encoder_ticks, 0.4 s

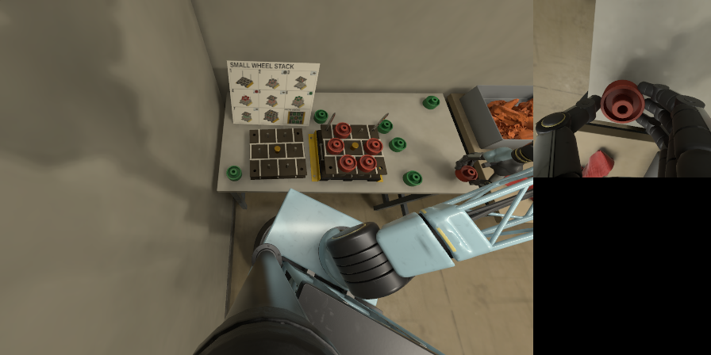R joints 39 54 2 81 -2 45 -73, 685 -482 73, 1 0 -100, 81 59 1, 68, tips 0 -46 176, 30 34 177, 0 46 178, -30 36 178. Torso joints 565. Base. Camera -12 226 868, 29 15 -94, 45 -89 0
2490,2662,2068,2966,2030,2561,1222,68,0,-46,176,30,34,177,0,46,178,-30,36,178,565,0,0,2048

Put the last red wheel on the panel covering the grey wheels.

2449,2558,2063,3054,2039,2574,1287,53,0,-23,171,30,26,175,0,27,175,-30,25,175,565,0,0,2048
